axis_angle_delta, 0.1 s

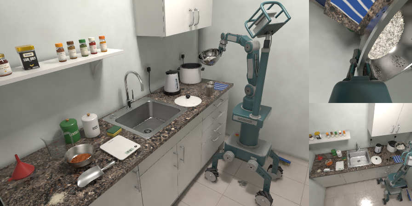R 447 -233 1223, 25 -8 -96, 75 65 14, 5. Base. Camera -421 1785 1704, 61 -67 -42, -76 -64 -7

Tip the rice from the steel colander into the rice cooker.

position: 3.1 -4.4 0.9; rotation: -0.98 0.02 0.18 5.9; gripper: 0.0
base: 0.0 0.0 0.0
